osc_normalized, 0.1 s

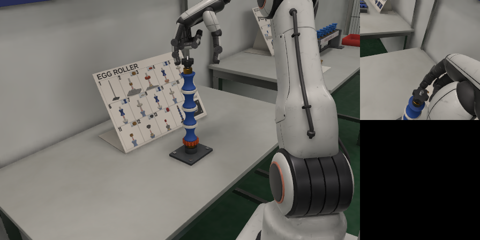R 489 -313 339, -18 28 -94, 84 54 0, 64, tips 21 8 177, 22 124 178, 9 62 105, -14 57 94, -30 56 84. Base. Camera -34 513 617, 52 -73 -44, -82 -57 -5

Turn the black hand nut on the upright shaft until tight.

[-0.017, -0.060, -0.002, 0.000, 0.000, 0.000, 0.07, 0.000, 0.000, 0.000, 0.000, 0.000, 0.000, 0.000, 0.000, 0.000, 0.000, 0.000, 0.000, 0.000, 0.000, 0.000, 0.000, 0.000, 0.000]
